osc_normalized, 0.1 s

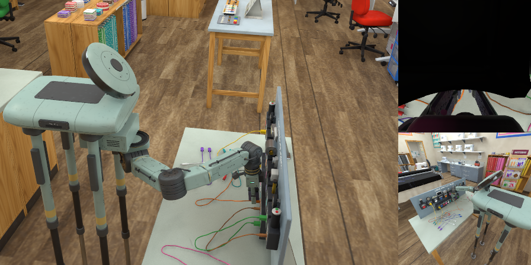R 759 -39 84, 14 0 -99, 0 -100 0, 11. Base. Camera 672 -1475 1259, -10 85 -52, 99 13 3

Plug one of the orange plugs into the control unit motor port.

[0.014, 0.000, -0.003, 0.000, 0.000, 0.000, 1.00, 0.000, 0.000, 0.000]
